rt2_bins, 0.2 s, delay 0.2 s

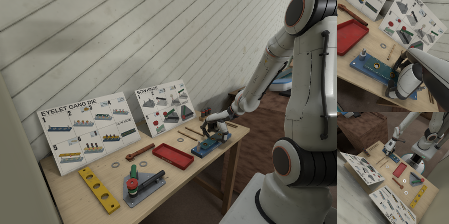R 457 -251 29, 1 2 -100, 100 -5 1, 27, tips 23 34 155, 24 99 156, 9 64 89, -14 61 79, -31 59 72. Base. Camera 52 484 546, 66 -64 -39, -71 -71 -2

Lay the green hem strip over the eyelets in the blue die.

0 128 128 128 128 128 128 233 128 128 128 128 128 128 128 128 128 128 128 128 128 128 128 128 128 128
